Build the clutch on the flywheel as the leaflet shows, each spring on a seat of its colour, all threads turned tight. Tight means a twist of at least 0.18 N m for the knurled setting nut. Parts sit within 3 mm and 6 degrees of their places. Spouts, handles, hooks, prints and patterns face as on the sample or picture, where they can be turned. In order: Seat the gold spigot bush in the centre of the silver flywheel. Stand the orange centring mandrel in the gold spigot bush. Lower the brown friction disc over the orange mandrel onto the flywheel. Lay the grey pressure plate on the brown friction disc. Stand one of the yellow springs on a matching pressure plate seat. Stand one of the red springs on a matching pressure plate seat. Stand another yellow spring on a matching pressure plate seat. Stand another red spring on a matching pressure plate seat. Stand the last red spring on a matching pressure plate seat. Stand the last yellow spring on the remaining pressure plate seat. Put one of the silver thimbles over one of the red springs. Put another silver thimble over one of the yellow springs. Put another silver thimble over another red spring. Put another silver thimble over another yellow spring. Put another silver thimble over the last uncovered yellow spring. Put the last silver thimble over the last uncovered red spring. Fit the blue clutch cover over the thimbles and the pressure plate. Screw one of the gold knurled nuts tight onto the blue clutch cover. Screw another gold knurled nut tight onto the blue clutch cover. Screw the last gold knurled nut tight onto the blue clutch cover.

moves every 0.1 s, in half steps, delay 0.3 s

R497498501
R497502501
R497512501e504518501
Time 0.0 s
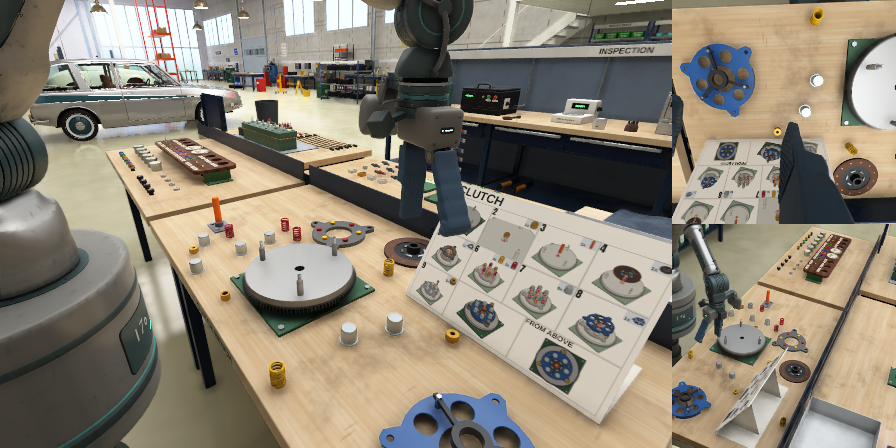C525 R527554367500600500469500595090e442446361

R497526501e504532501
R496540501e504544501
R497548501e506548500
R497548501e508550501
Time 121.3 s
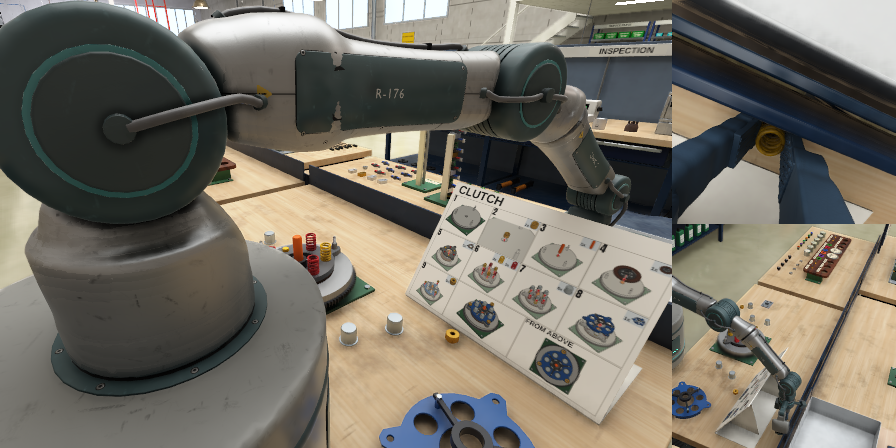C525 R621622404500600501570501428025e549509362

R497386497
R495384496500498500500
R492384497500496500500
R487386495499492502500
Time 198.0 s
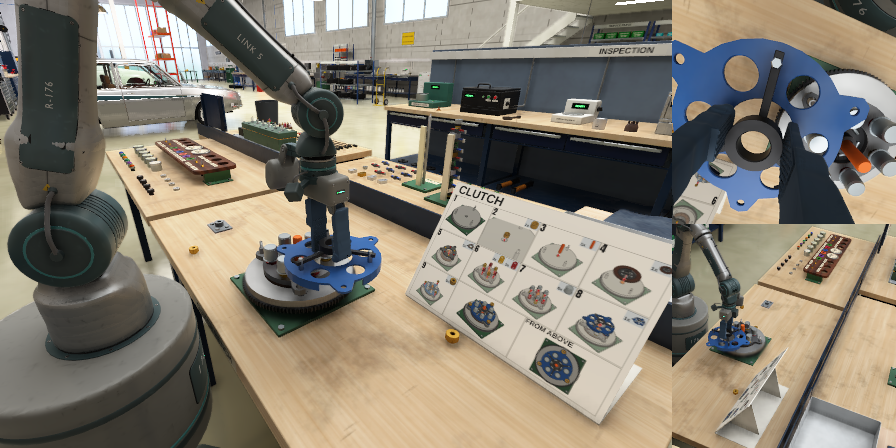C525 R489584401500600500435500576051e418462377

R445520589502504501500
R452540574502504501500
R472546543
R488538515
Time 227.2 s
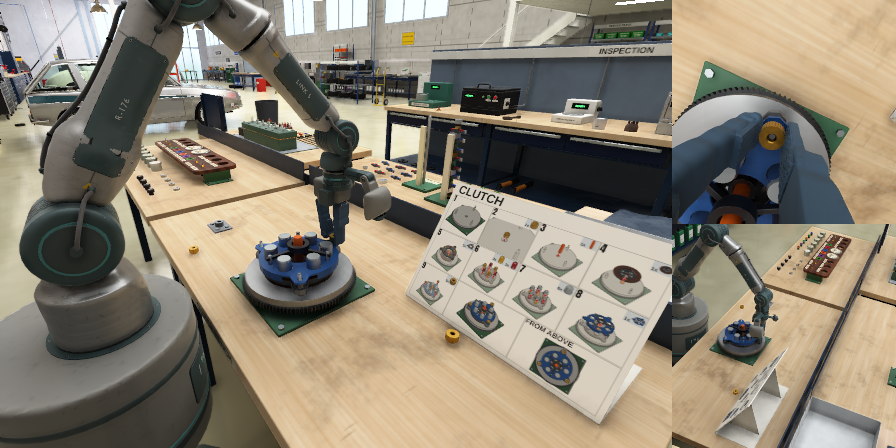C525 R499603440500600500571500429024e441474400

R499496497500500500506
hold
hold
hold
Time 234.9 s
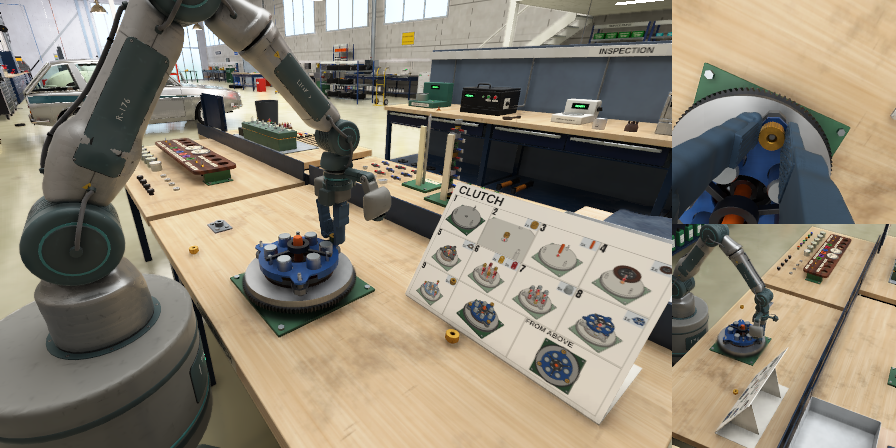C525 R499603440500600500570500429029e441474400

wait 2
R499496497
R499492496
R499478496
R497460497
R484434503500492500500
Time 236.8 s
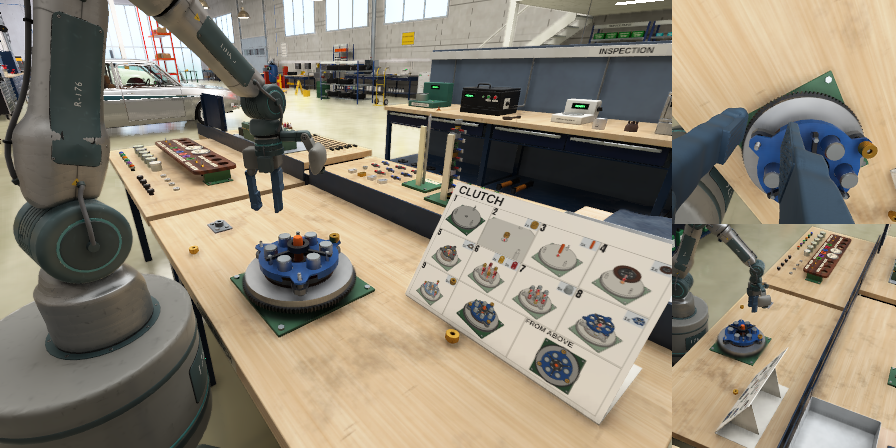C525 R457587452503600499600497491039e413463392

R396536529502450501500
R396538529501450503500
R397540527501452503500
R399544528502452501500
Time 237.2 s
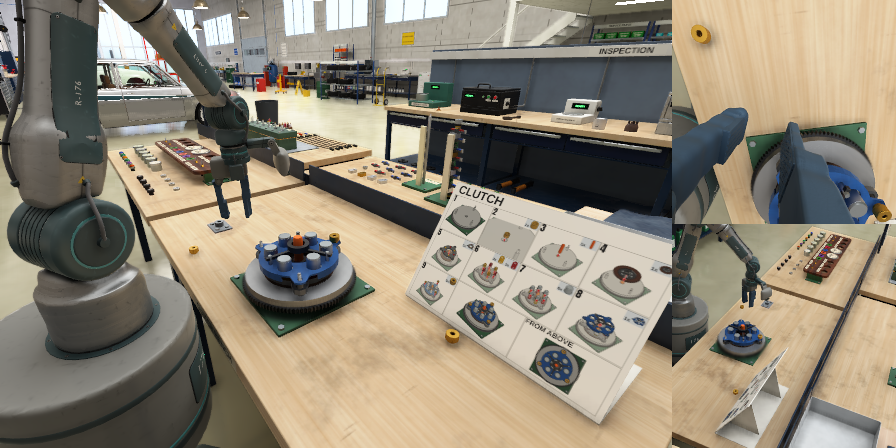C525 R436593458504600501596496527039e408463394

R401548527502452501500
R406550526502454501500
R414552522502460501500
R437546516501472503500
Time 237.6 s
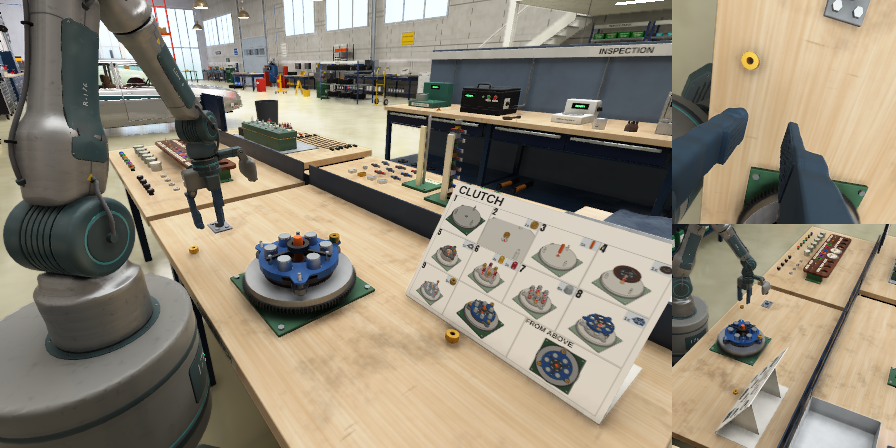C525 R415602464504600502581495559039e403464401

R461534509501482503500
R483518505
hold
hold
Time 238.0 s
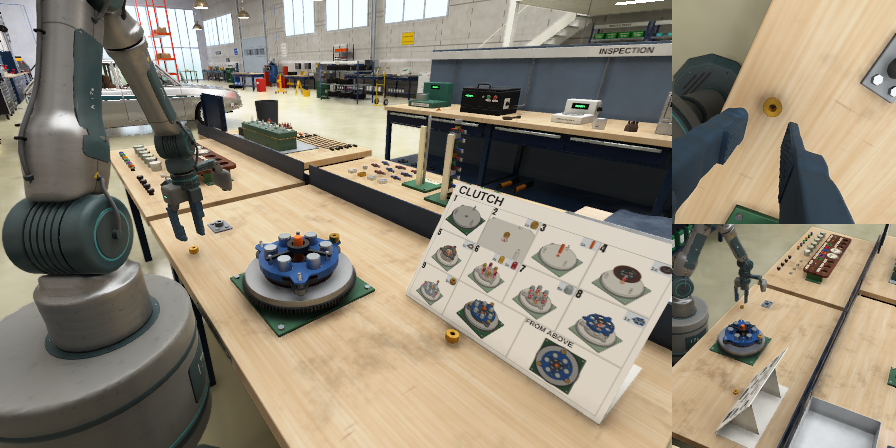C525 R400612469504600504563495577039e398468412

hold
R499508497
R499520497
R499536497
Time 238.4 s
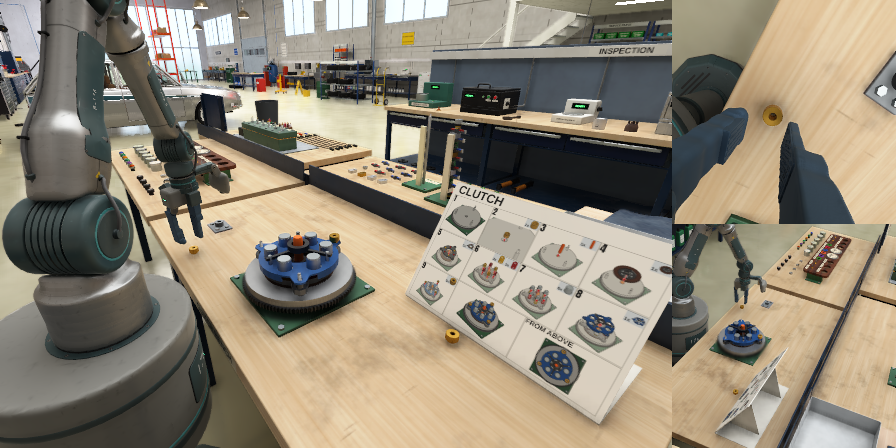C525 R399613469503600504562495578039e397470415

R500546500
R501542498
R499528497
R498512495
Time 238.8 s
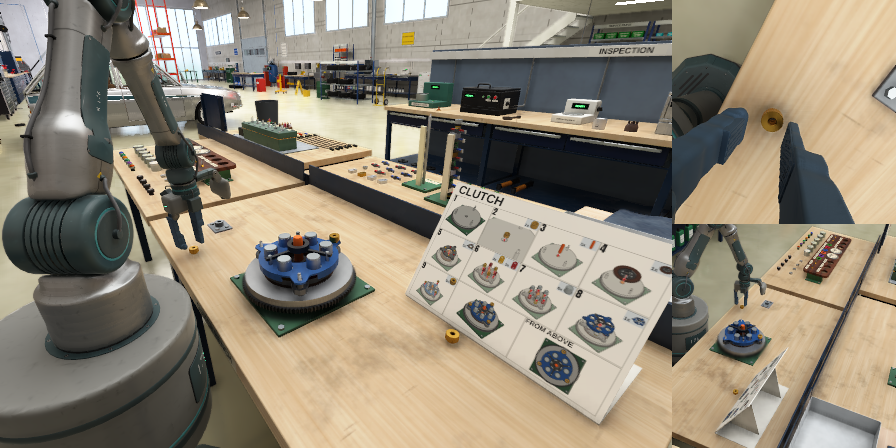C525 R399619469503600504562495578039e397471418

hold
R499498497
R500498500500500500461
hold
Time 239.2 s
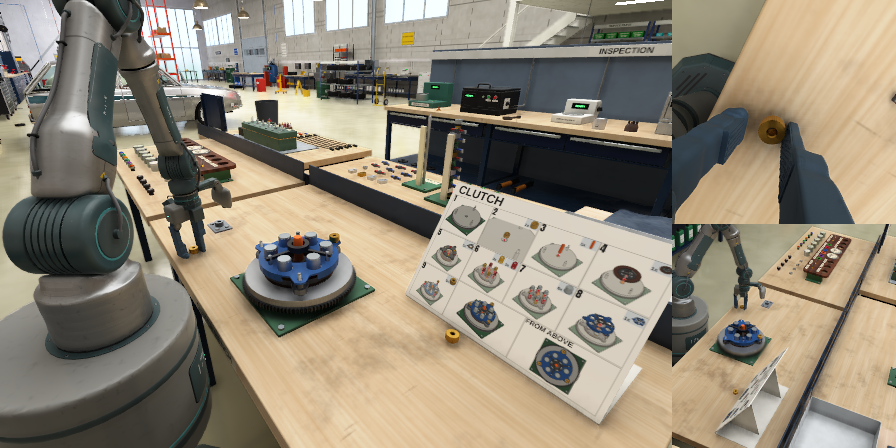C525 R399625469503600504562495578039e397475424

hold
hold
hold
hold
hold
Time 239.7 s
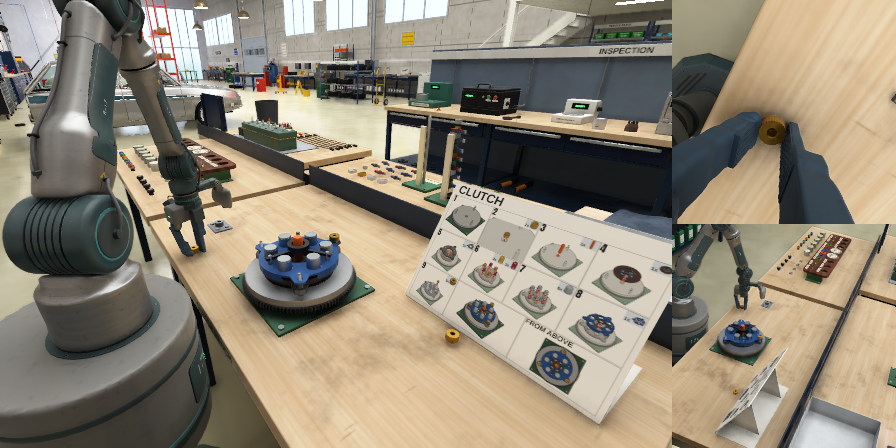C525 R399625469503600504562495578024e397475425

hold
R501484496502498501500
R507468492502492501500
R528452480500480500500
R552444467498466499500
R570442459500454500500
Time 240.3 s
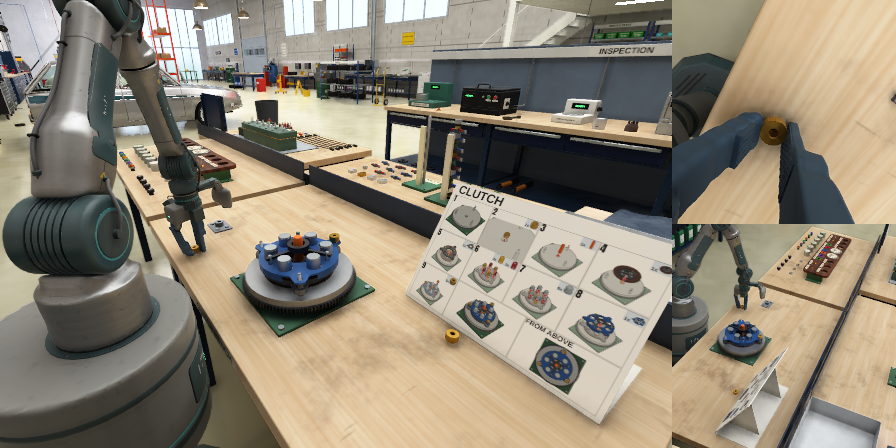C525 R399624469503600504561495579024e397475424

R575446455501448498500
R578450453501446498500
R580454454499444497500
R583458451499442497500
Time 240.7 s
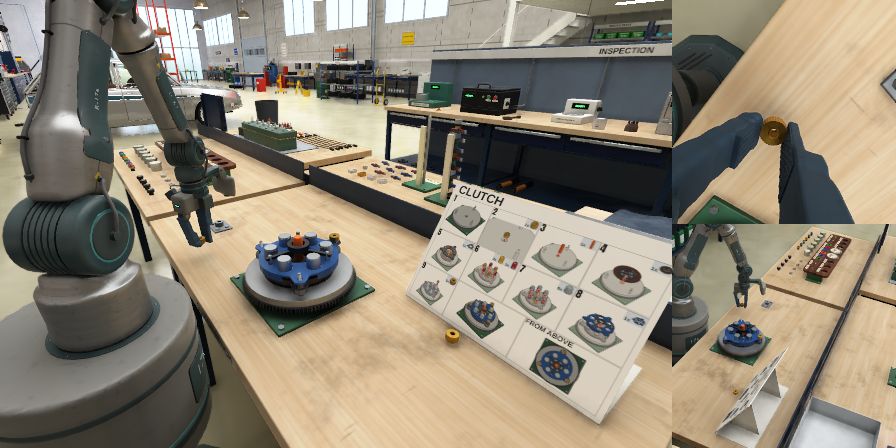C525 R409614464501600505542495590024e402468411

R585460452499442497500
R586462450499442497500
R586464450499442497500
R585472452499442497500
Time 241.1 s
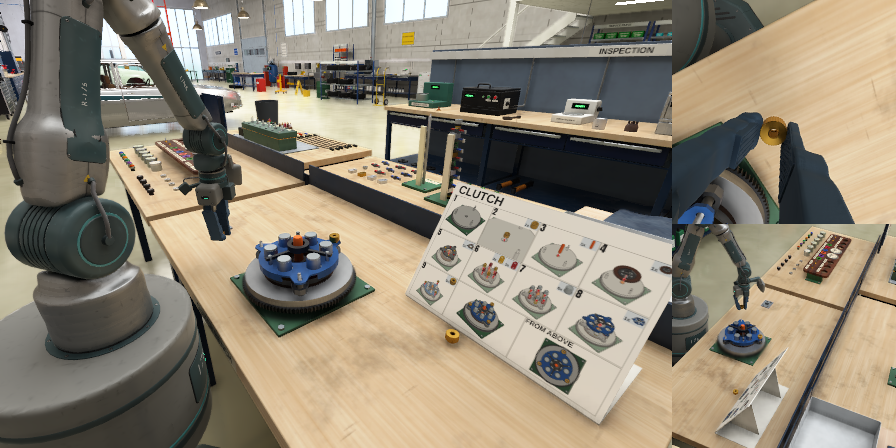C525 R425604454500600506503494600024e407463397

R579480456499446497500
R556494467498462499500
R533506478498478499500
R514508490499490497500
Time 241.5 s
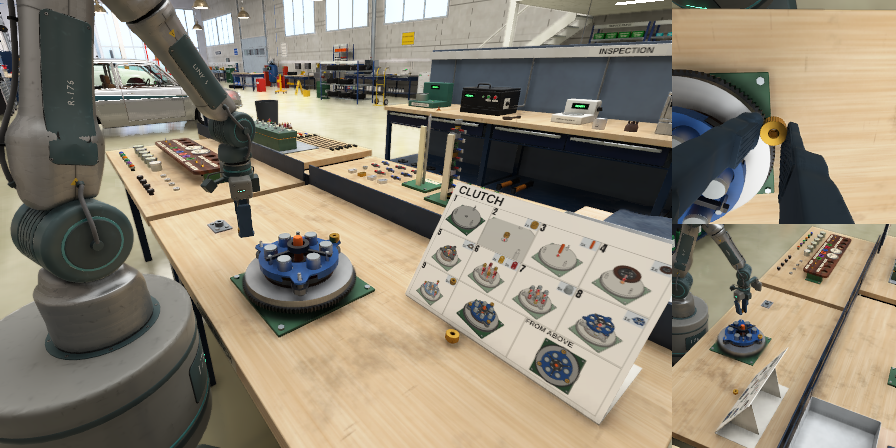C525 R441598446498600507467493594024e410462389

hold
hold
R499496497500500500500
R499498497
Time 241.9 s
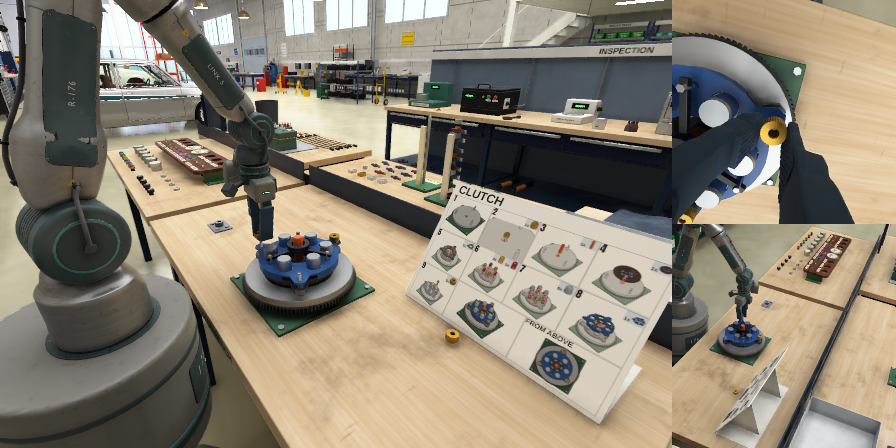C525 R451598440497600505445494584024e413462389

hold
R498500499
R500502500
R500506500
R499510497
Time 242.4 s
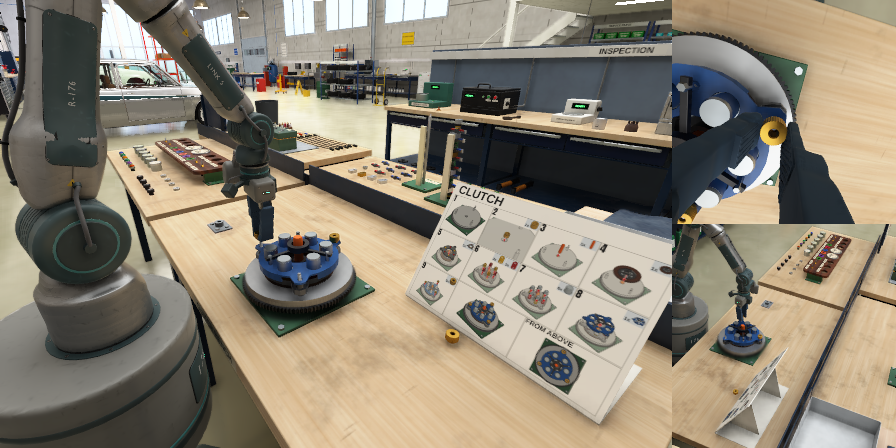C525 R451598440497600505445494583024e413462389

R497514497
R499512497
R501506498
R499500497
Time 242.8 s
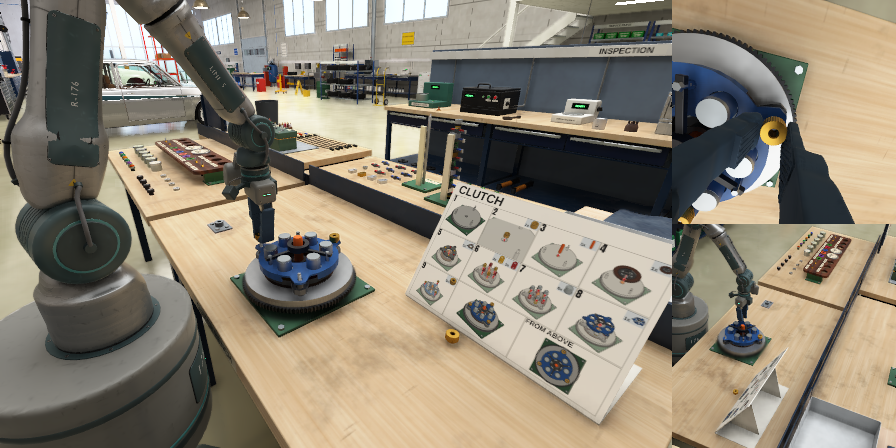C525 R452599440497600505445494583024e414463390

hold
hold
R503498499500530500500
R507498498500564500500
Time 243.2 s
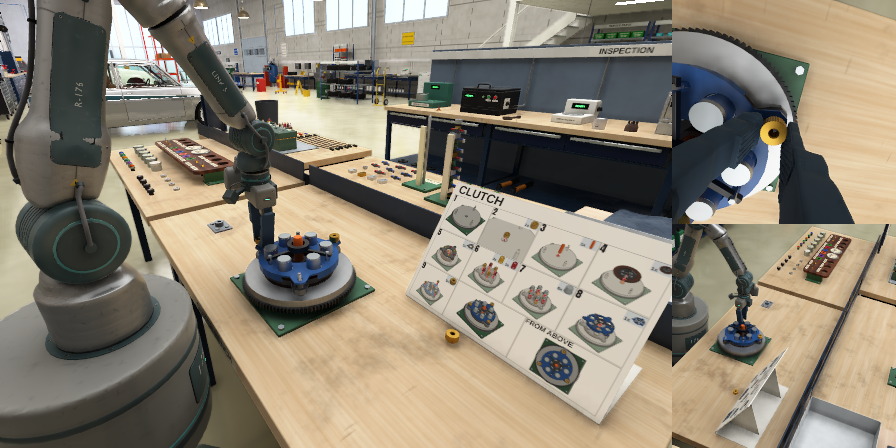C525 R451602440497600505445494583024e415463391

R510498497501594498500
R510498495501608498500
R509498493501602498500
R506498494501582498510
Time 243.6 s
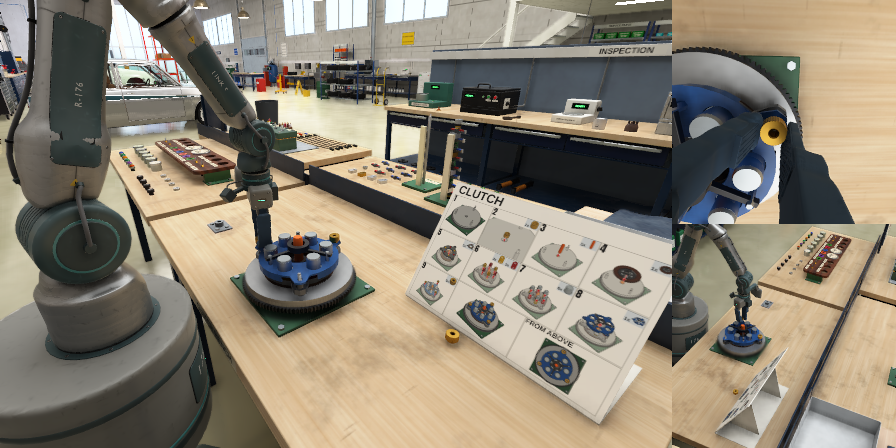C525 R452602440498600505464494593024e415463391

R504498495500548500503
R501498498
R502496505495502502500
R499496510490500505500
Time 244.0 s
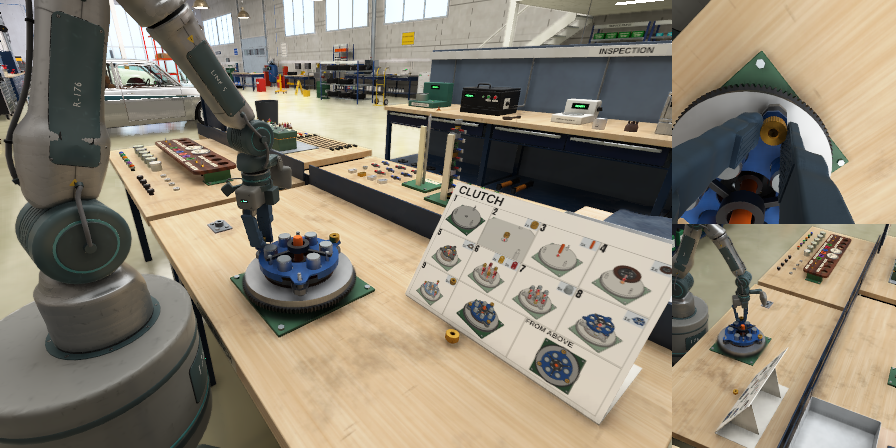C525 R454602439503600505537494593024e415463391

R479496516
R460496522
R462496512
R482498496
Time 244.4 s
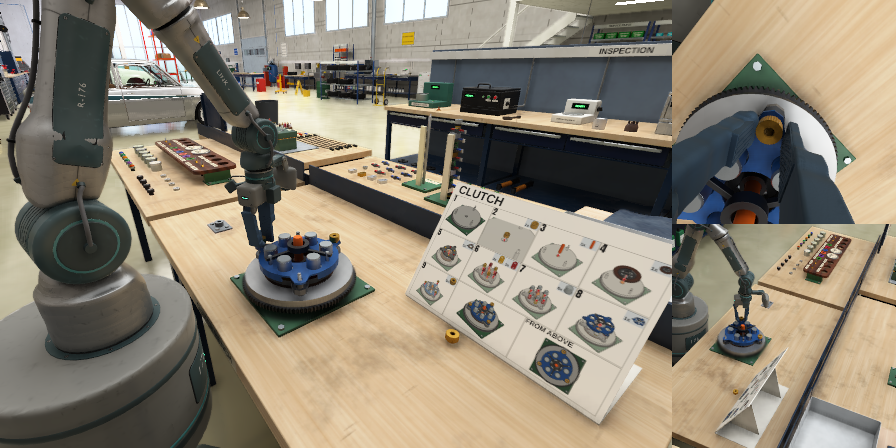C525 R454602440500600500540500592029e416464393

R508498484
R524498479
R533498478
R535498480
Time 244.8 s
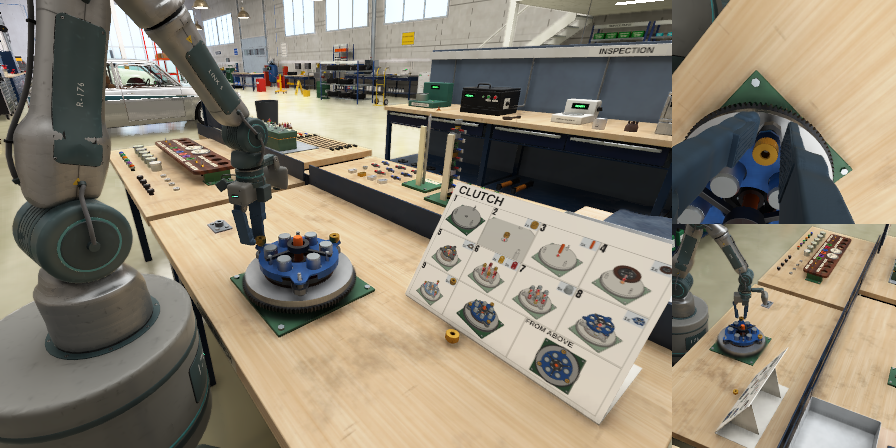C525 R449601441500600500540500592027e414463393

R524498492
R510498508
R490498518
R474498520
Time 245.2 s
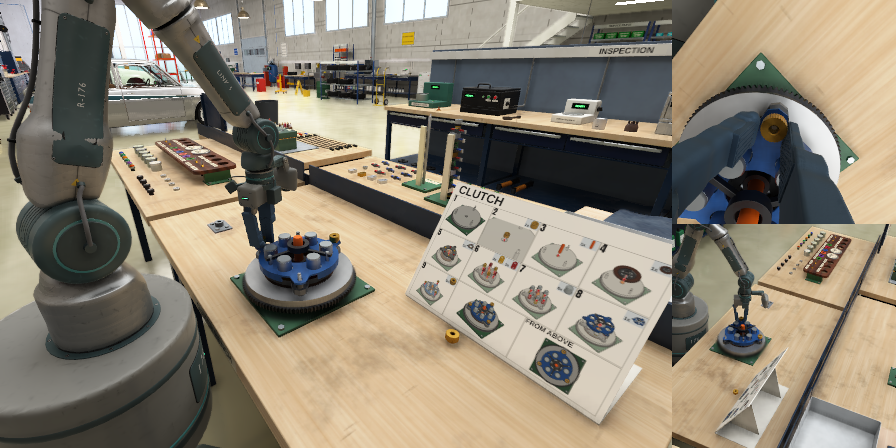C525 R455601439500600501540499592027e416464392

R465498522
R464496519
R472496507
R487496493
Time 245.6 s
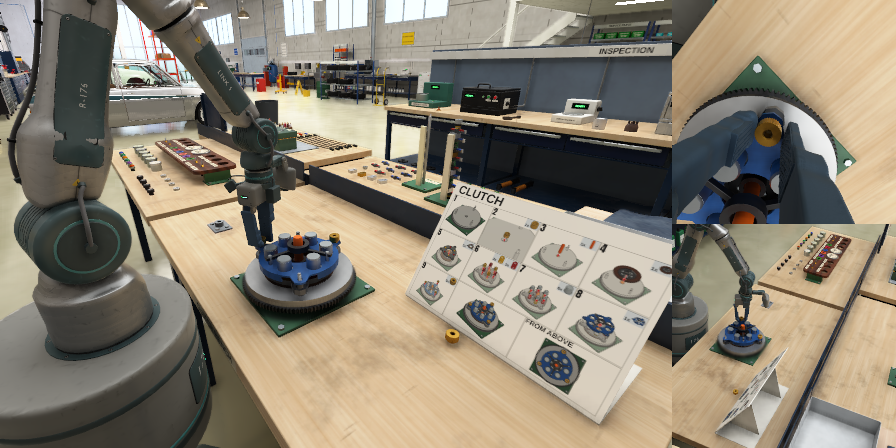C525 R453602441500600500540500592029e416464394

R506498483
R524498479
R535498478
R535498480
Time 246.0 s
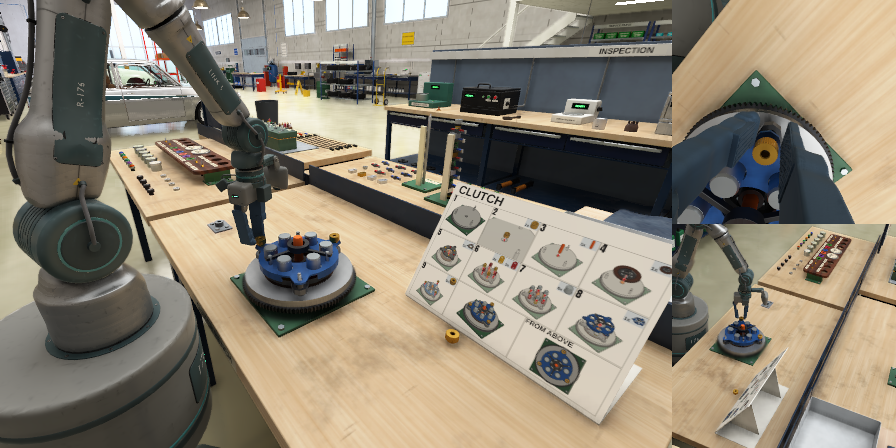C525 R449601441500600500540500592027e414463393

R524498492
R510498508
R490498518
R474498520
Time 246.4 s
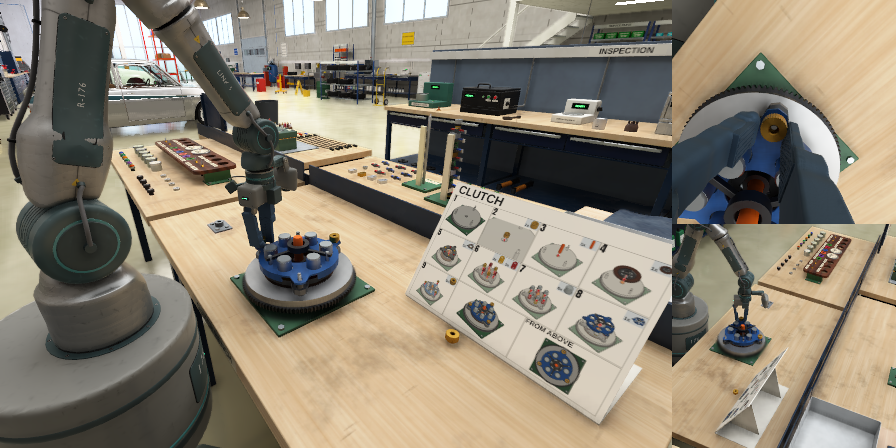C525 R456602439500600501540499592027e416464392

R465498522
R464498519
R475498506
R487498493
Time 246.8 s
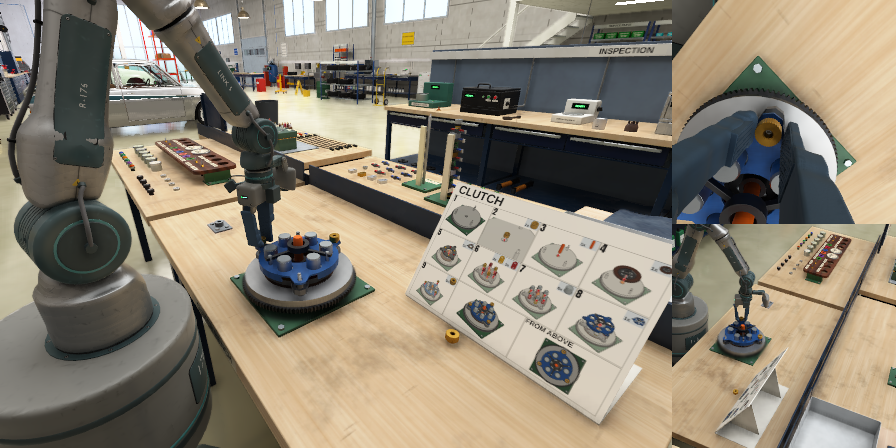C525 R454602440500600500540500592029e416464394

R506498483
R524496481
R535496478
R535498480
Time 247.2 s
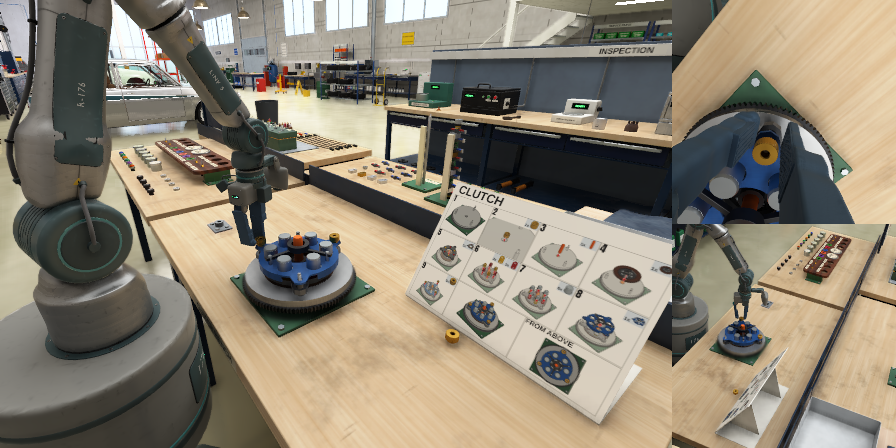C525 R449602441500600500540500592027e414463393

R524498493
R510498508
R490498516
R474498519
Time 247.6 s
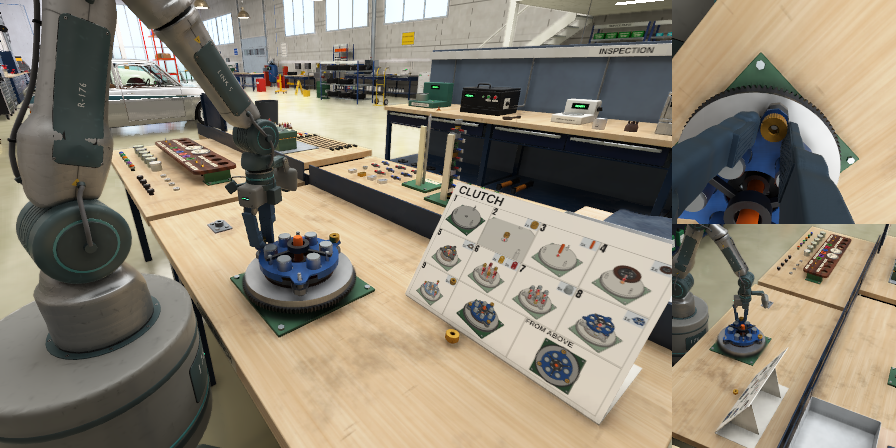C525 R456602438500600501540499592027e416464392

R465498522
R464496519
R474496508
R487496493
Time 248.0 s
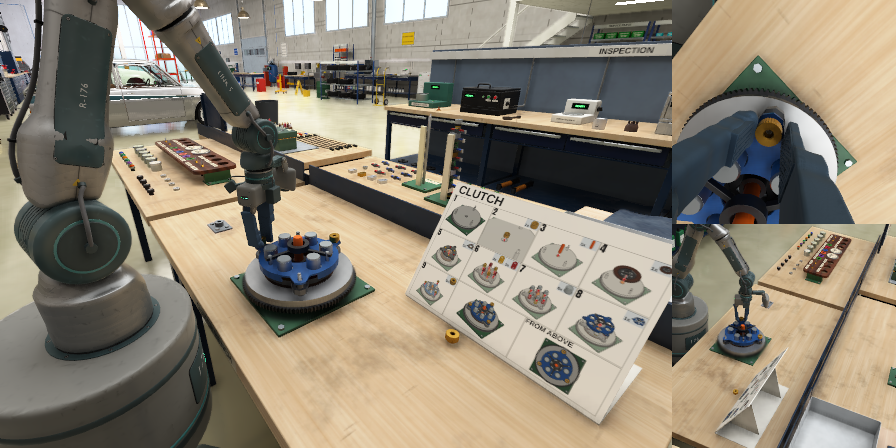C525 R454602440500600500540500592029e416464394

R506498483
R524498479
R535498478
R535498480
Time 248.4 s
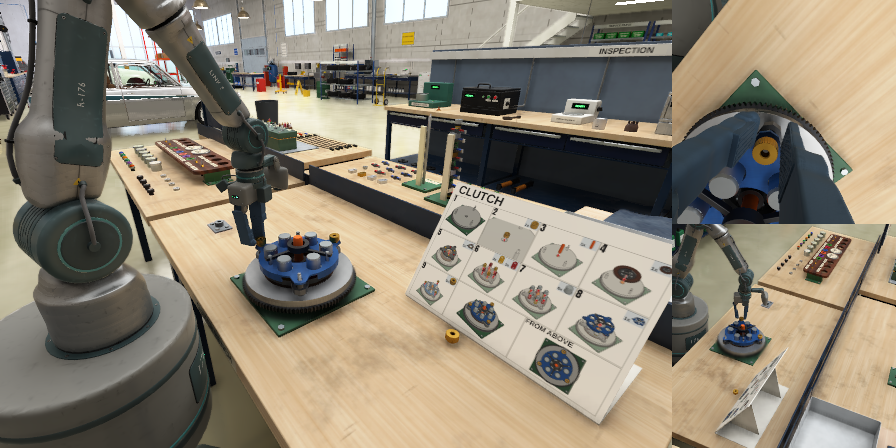C525 R449602441500600500540500592027e414463393

R524498493
R510498508
R490498516
R474498520
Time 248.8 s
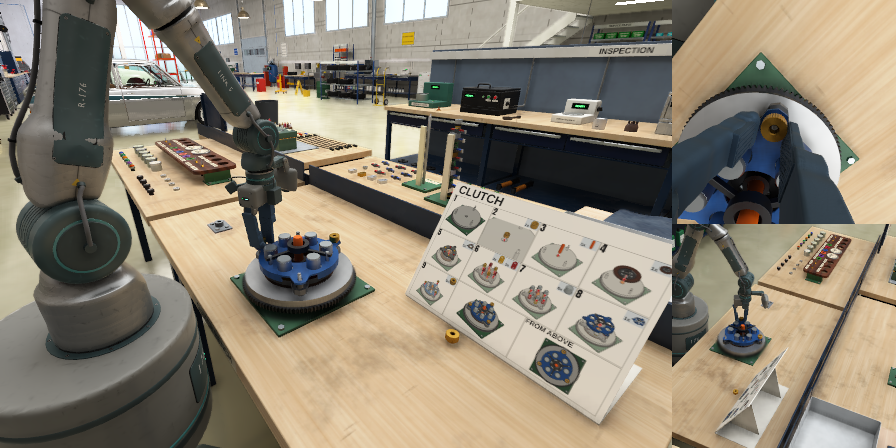C525 R456602438500600501540499592027e416464393

R465498522
R464496519
R474496508
R487496493
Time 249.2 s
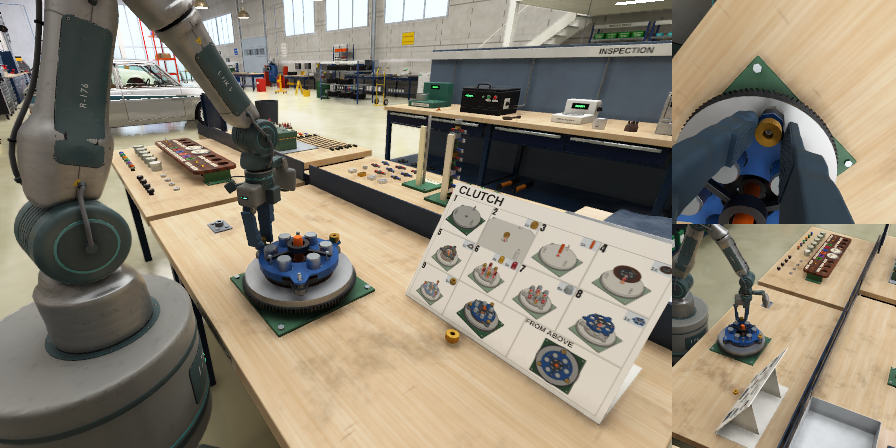C525 R453602441500600500540500592029e417464394

R506498483
R524498479
R535498478
R535498480
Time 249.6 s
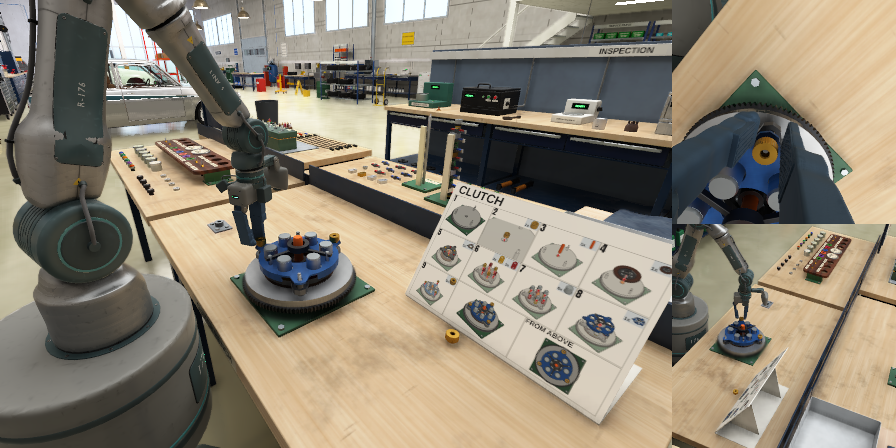C525 R449602441500600500540500592027e414463393

R524498493
R510498508
R490498516
R474498520
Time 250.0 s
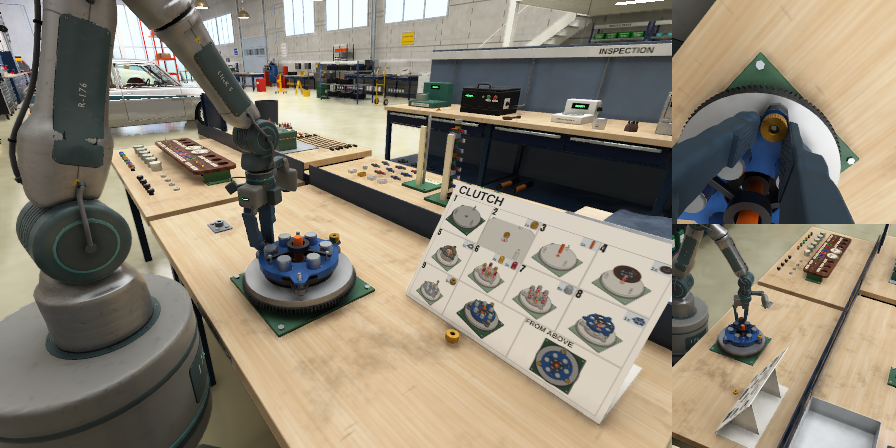C525 R456602439500600501540499592027e417464393

R465498522
R465496520
R478496515
hold
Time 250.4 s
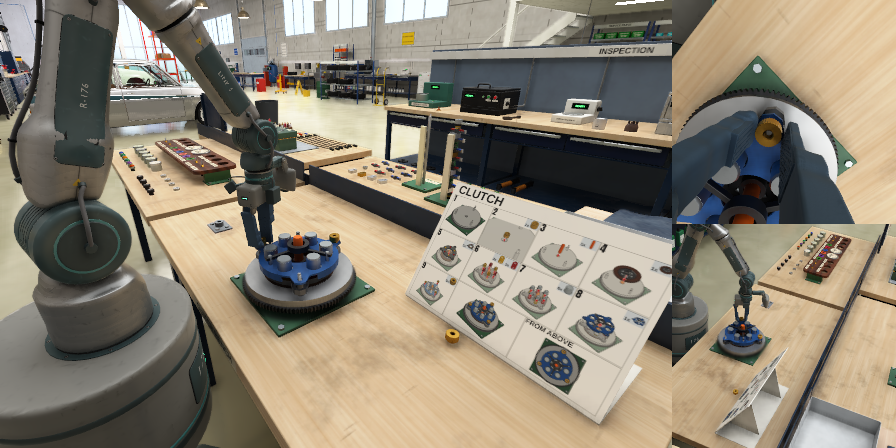C525 R453602441500600500540500592029e417464394

hold
hold
R496498492
R496498486
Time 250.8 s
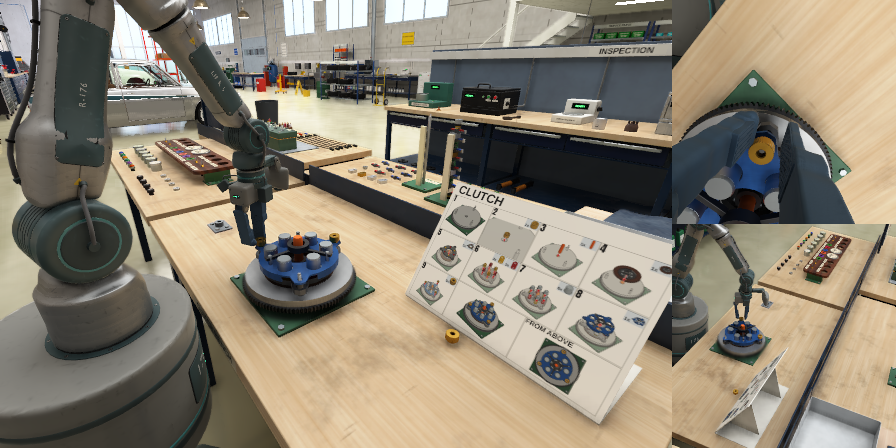C525 R449602443500600500540500592028e415464394

R509496482
R524496481
R535498478
R535498480
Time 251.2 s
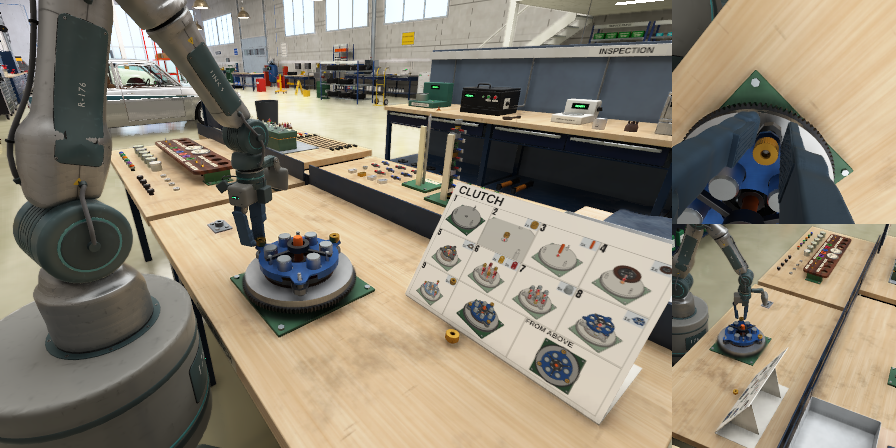C525 R449602441500600500540500592027e414463394

R524498492
R511498506
R490498516
R474498520
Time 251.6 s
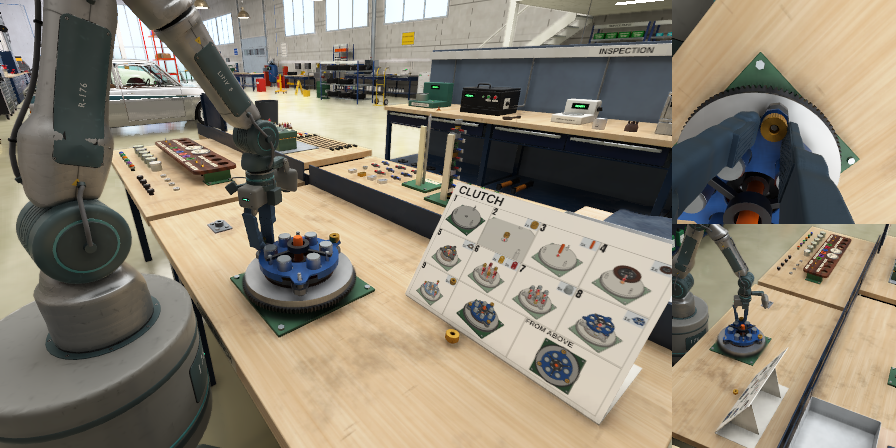C525 R456602438500600501540499592027e417464393

R465496522
R464496519
R472496507
R487496493
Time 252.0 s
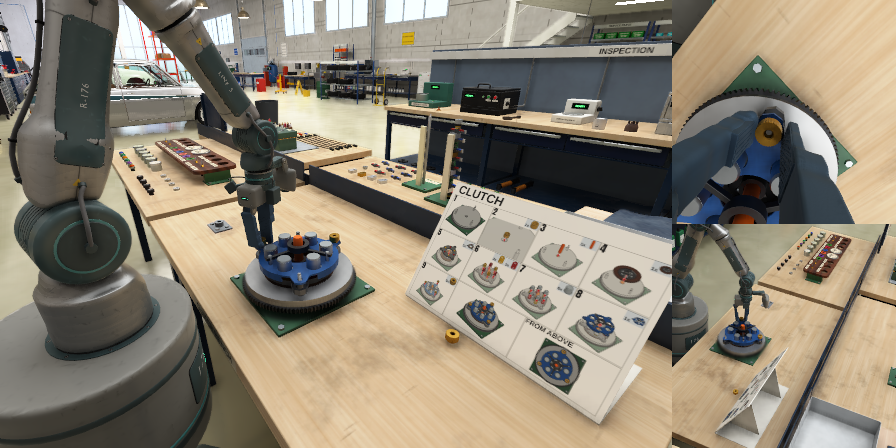C525 R454602440500600500540500592029e417464394

R508498484
R524498479
R533498478
R533498480
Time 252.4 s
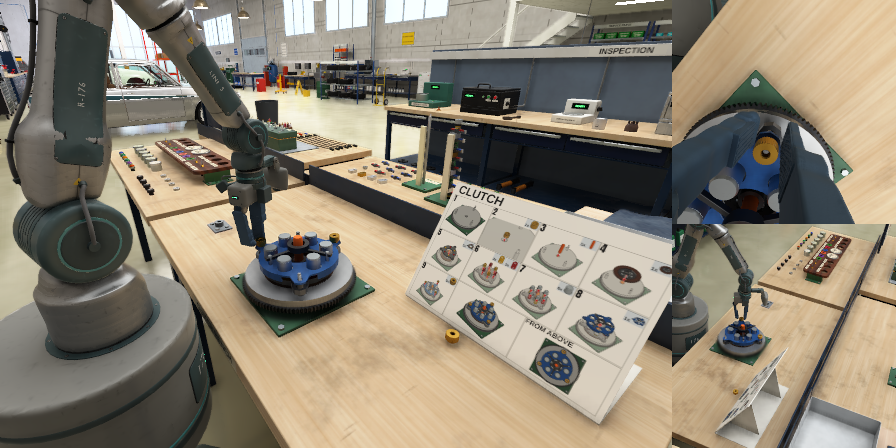C525 R449602442500600500540500592027e414463394

R524498492
R511498506
R492498516
R474498520
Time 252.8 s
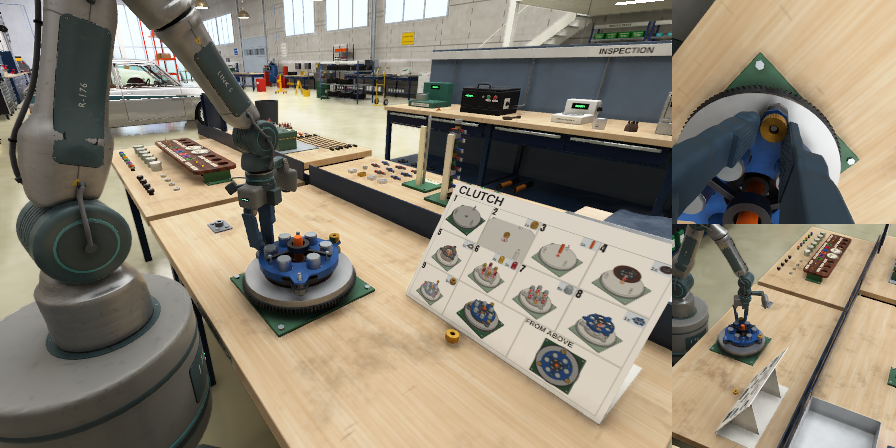C525 R456602439500600501540499592027e417464393

R465498522
R464498519
R472496507
R487496493502500501500
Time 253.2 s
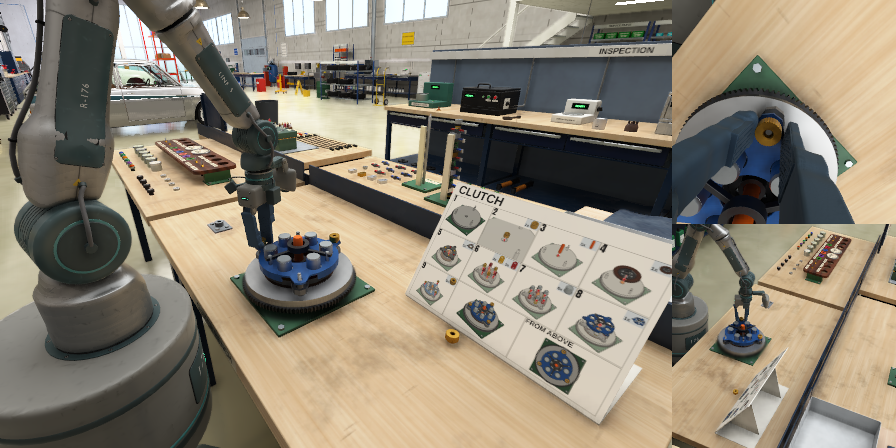C525 R453602441500600500540500592029e417464394

R507498481
R524498479
R535498478
R535498480
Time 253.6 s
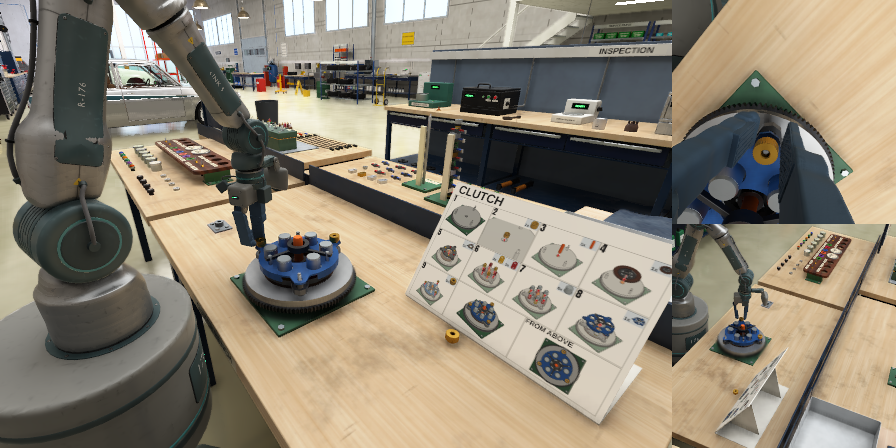C525 R449602441500600500540500592027e414463394

R524498492
R511498506
R490498516
R474498520
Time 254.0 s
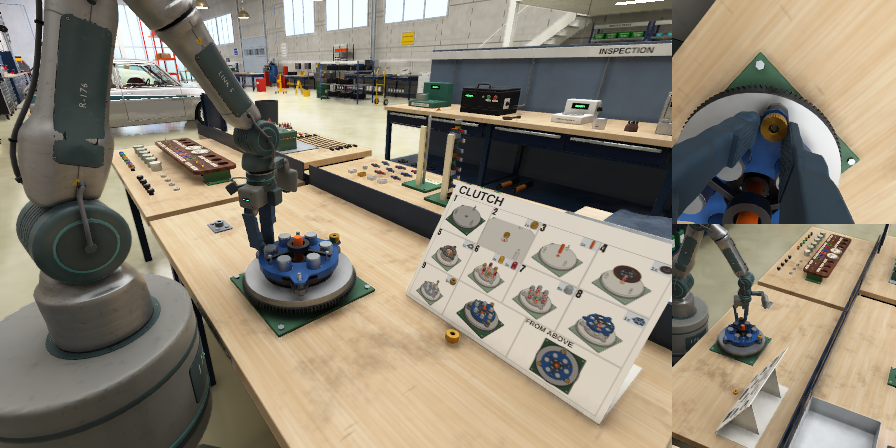C525 R456602439499600501540500592027e417464393

R463498521
R464498519
R474498508
R487496493
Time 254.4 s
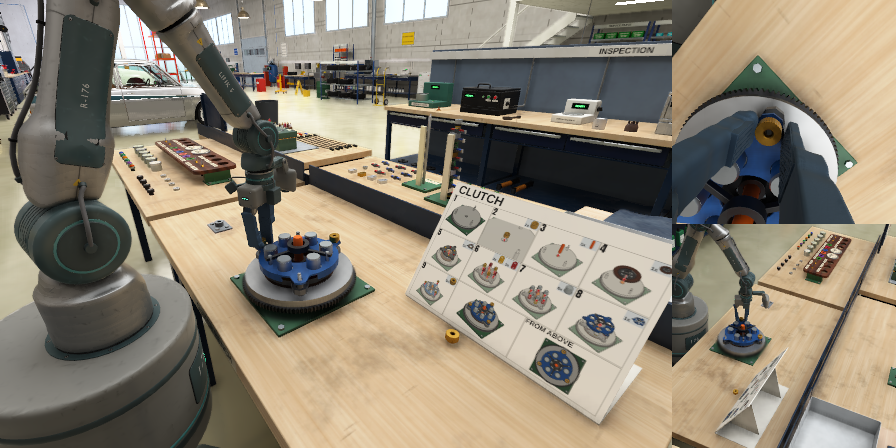C525 R453602441499600500539501592029e417464394

R506496483
R524498479
R535498478
R535498480
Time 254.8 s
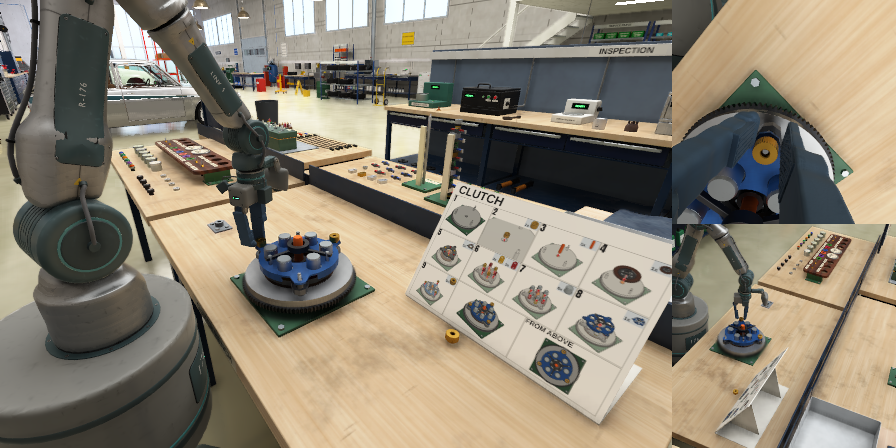C525 R449602441500600500540500592027e415464394

R526498492
R513498507
R490498516
R472498520
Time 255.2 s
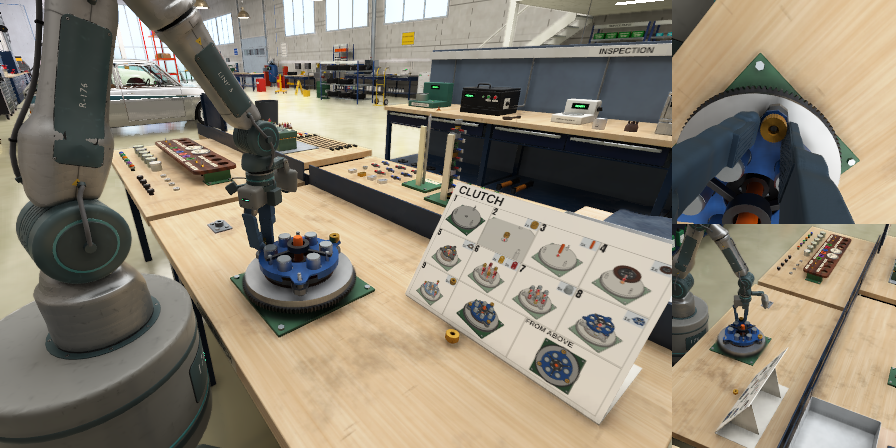C525 R456602439499600501540500592027e417464393

R463498521
R463496521
R476496515
hold
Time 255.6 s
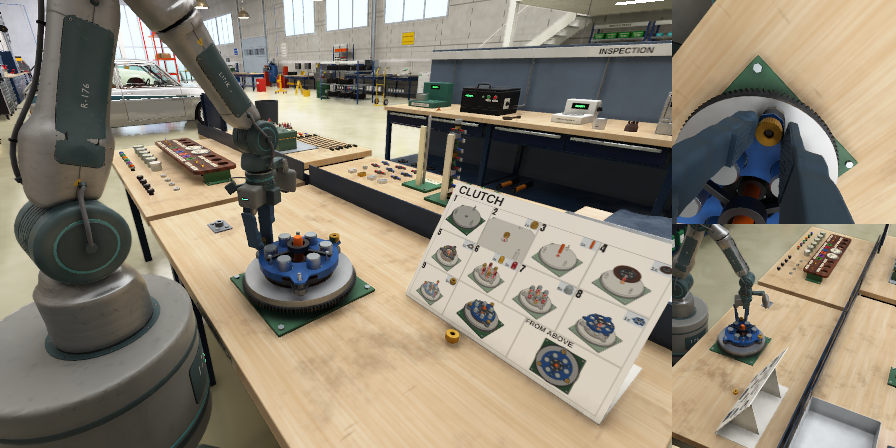C525 R454603440499600500540500592029e417464394

hold
R499498504
hold
R495498496
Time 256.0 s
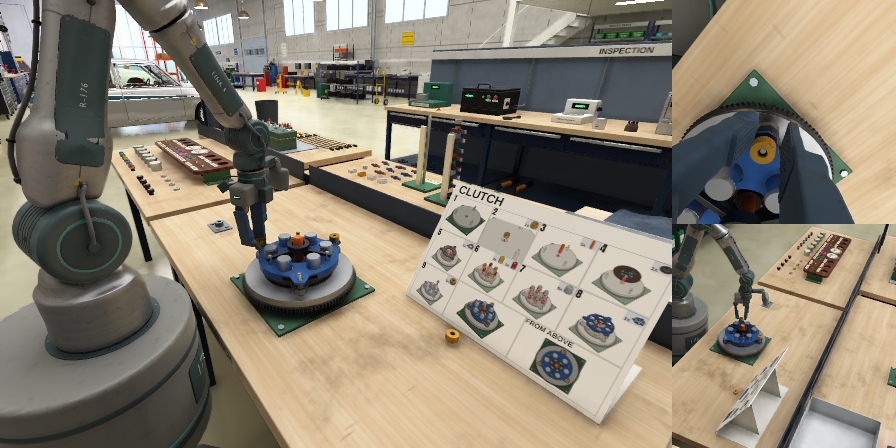C525 R449603442500600500540500592028e415464395

R496498488
R509498482
R524498479
R538498477
R537498479
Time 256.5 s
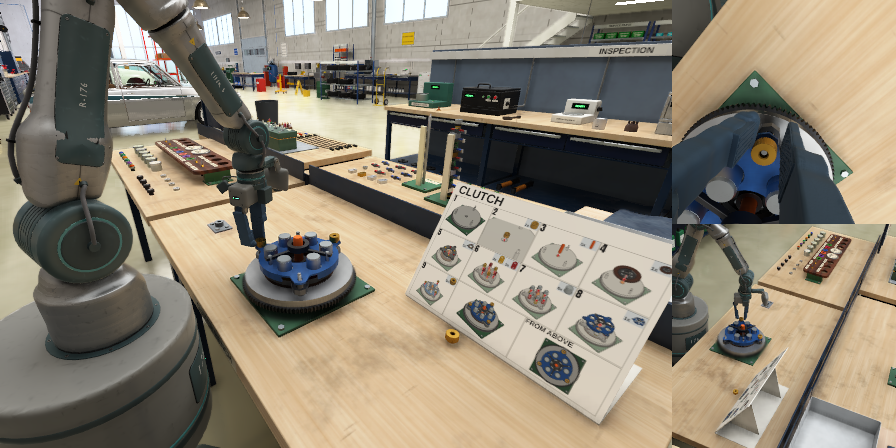C525 R449603442500600500540500592027e415464394

R526498492
R511498506
R490496516
R474496520
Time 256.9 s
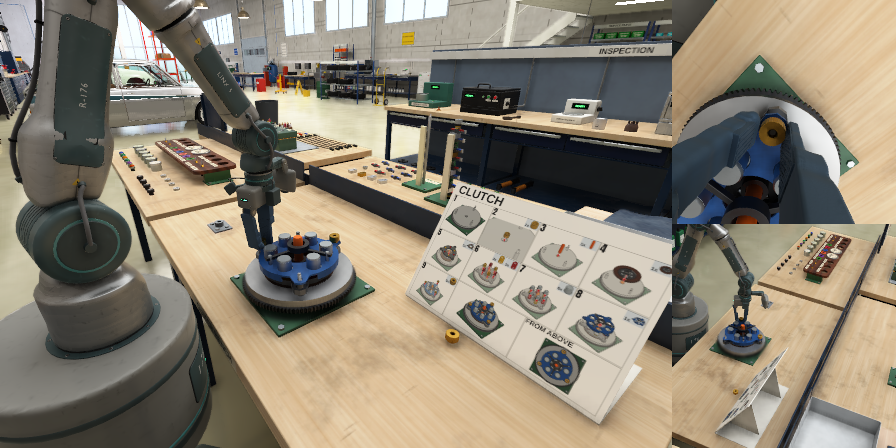C525 R455603439499600500540500592027e417464393

R463498521
R461498520
R472498507
R487498493
